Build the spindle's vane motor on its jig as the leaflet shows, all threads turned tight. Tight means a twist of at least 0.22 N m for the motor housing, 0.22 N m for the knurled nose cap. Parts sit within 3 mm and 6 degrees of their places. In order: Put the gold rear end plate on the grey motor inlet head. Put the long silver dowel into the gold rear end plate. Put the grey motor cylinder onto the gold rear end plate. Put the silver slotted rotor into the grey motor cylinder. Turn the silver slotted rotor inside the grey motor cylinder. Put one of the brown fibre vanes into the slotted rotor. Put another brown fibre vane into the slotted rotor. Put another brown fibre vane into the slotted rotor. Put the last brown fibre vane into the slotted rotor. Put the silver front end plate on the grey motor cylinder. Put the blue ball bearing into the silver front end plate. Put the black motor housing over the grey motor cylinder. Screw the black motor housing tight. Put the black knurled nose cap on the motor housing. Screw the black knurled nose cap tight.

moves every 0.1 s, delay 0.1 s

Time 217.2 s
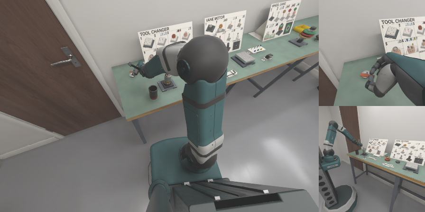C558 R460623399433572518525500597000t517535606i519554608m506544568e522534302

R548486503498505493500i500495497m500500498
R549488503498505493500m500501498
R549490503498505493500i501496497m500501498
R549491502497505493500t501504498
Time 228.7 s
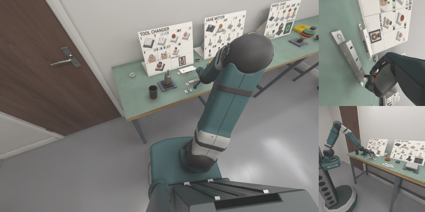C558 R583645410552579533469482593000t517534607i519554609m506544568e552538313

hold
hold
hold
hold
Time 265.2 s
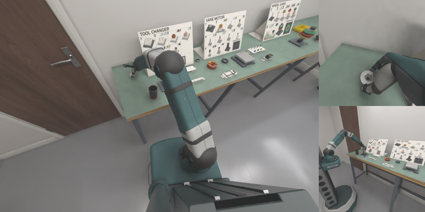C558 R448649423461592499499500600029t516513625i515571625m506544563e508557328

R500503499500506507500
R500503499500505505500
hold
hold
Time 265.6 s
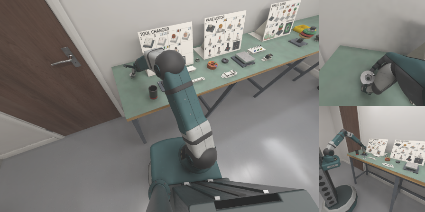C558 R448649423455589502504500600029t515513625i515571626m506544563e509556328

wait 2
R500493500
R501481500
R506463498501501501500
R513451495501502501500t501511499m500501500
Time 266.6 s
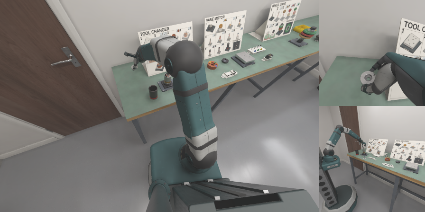C558 R460623418455589505510499600030t515513625i515571626m506545563e519541314

R543469483499506500500
R545473483499506500500
R547475483499507500500
R548478482500507499500
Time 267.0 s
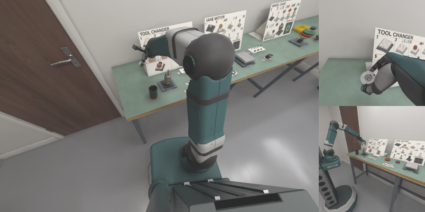C558 R476613412455589508517500598030t515513625i515571626m506545563e526534304

R550481481500507499500
R550485481499508500500
R551488481499509500500
R552491481500509500500
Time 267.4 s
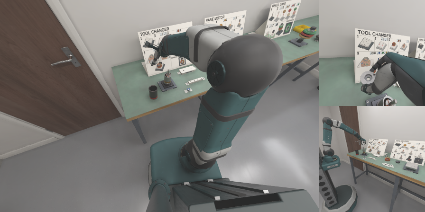C558 R498605403456589514530500595030t515513625i515571626m506545563e535527287

R552500481500509499500
R547509483499509499500
R531517490499506500500
R515519496
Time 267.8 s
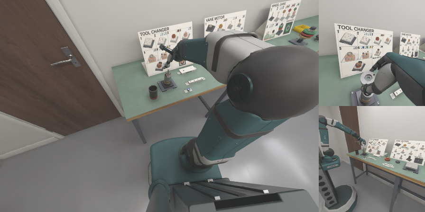C558 R515607396458589519541500591030t515513625i515571626m506545563e539526279

R505514500
R502505501500500500500
hold
hold
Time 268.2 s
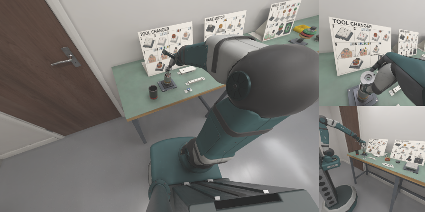C558 R516611396459589519541500591030t515513625i515571626m506545563e539526280

hold
hold
R501500499500500500500
hold
R500499500
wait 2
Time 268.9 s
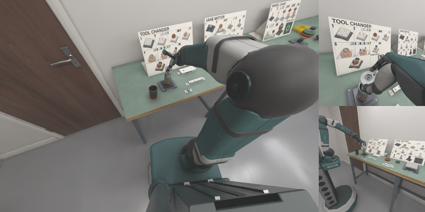C558 R517611396459589519541500591030t515513625i515571626m506545563e539526280

hold
R500500499501502502500
R501501499502504505500
R501501499503505506500
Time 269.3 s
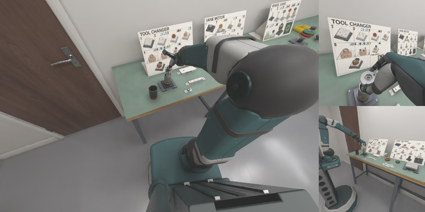C558 R517611396457588521544500590030t515513625i515571626m506545563e539526280

R501501500503505505500
R501500500502503504500
R500500500
R500502500
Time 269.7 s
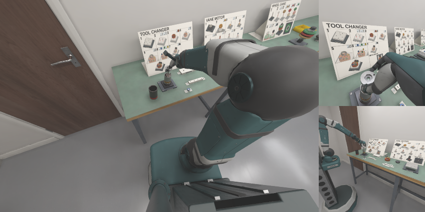C558 R517611396453584526548500588030t515513625i515571626m506545563e539526279

R500504500500500500500
R500504500
R500505500
R500506500500499499500
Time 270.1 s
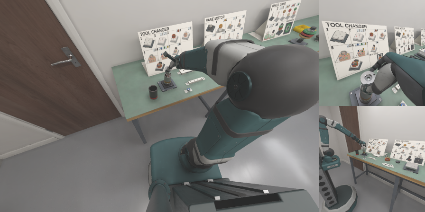C558 R516613396453584526548500588030t515513625i515571626m506545563e539526280

R500507500499497497500
R499508500498496495500
R499509501497495495500
R498509502497494494500
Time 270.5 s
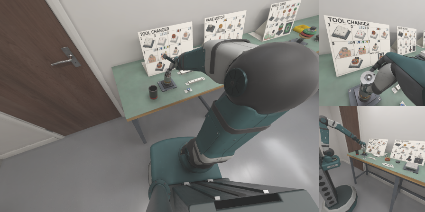C558 R516617396457588521544499590030t515513625i515571626m506545563e538526283

R498508502497494494500
R499505501
R500502500
hold
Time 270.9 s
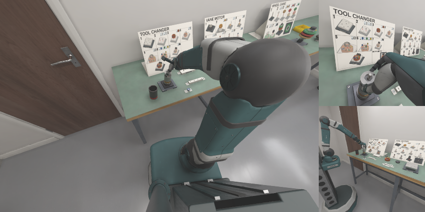C558 R516620396460590517539500592030t515513625i515571626m506545563e538527285

hold
hold
hold
hold
hold
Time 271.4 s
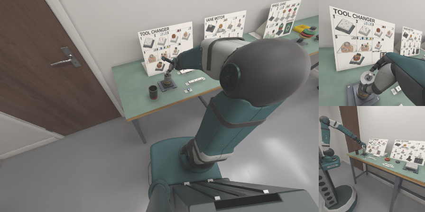C558 R516620396460590517539500592030t515513625i515571626m506545563e538527285

Rt502512499
hold
hold
R500501500501501501500
R501502499501503503500
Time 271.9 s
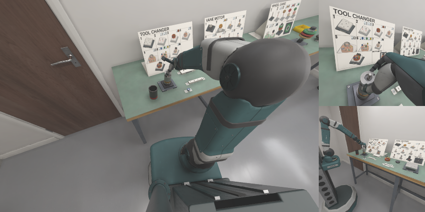C558 R516620396460590517539500592030t516513625i515571626m506545563e538527285

R501503499501504504500
R501503500502504504500
R501502500501503503500
hold
